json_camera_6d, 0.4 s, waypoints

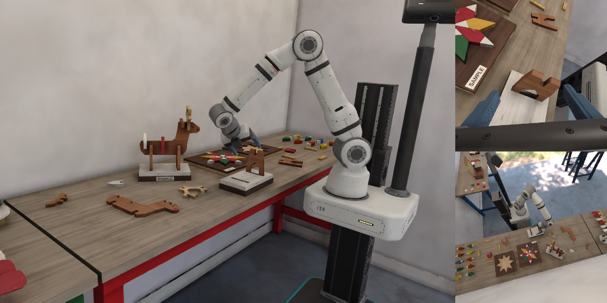R 76 -12 1372, 45 52 73, 89 -27 -36, 94. Base. Camera 490, 5 -96 -26
{"arm": {"position": [0.076, -0.012, 1.372], "rotation": [-0.014, -0.812, 0.583, 0.893, -0.272, -0.358], "gripper": 0.094}, "base": [0.000, 0.000, 0.000]}

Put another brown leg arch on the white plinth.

{"arm": {"position": [0.091, -0.032, 1.415], "rotation": [-0.261, -0.530, 0.807, 0.874, -0.485, -0.036], "gripper": 0.097}, "base": [0.000, 0.000, 0.001]}
